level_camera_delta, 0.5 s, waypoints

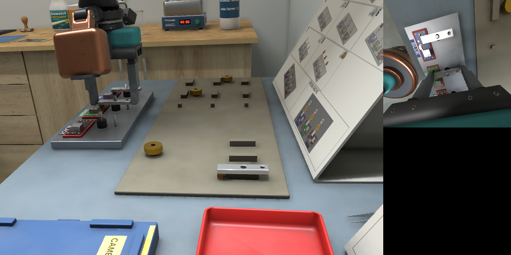R -150 193 620, 0 100 -1, 100 0 -10, 65. Camera 230, -2 38 92, 100 5 0

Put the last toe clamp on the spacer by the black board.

R504479495
